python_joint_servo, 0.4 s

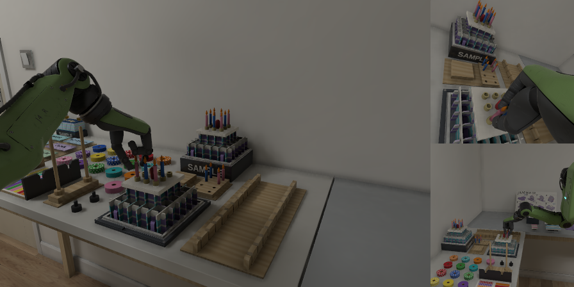R joints -12 32 130 -88 55, 407 -322 131, 9 -2 -100, 77 -63 8, 6, tips 15 32 125, 16 62 126, 7 44 70, -10 40 65. Torso joints 830. Base. Camera -100 -729 367, 88 37 -29, 39 -92 0
arm.servo_j([-0.205, 0.564, 2.276, -1.528, 0.968])
arm.gripper.move(0.006)
arm.move_thumb(0.015, 0.032, 0.125)
arm.move_index(0.016, 0.062, 0.126)
arm.move_middle(0.007, 0.044, 0.070)
arm.move_ring(-0.010, 0.040, 0.065)
torso.move(0.830)
base.move(0.000, 0.000, 0.000)

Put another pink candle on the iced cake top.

arm.servo_j([-0.069, 0.572, 2.303, -1.695, 0.959])
arm.move_thumb(0.015, 0.033, 0.125)
arm.move_index(0.015, 0.061, 0.126)
arm.move_middle(0.007, 0.044, 0.073)
arm.move_ring(-0.010, 0.040, 0.066)
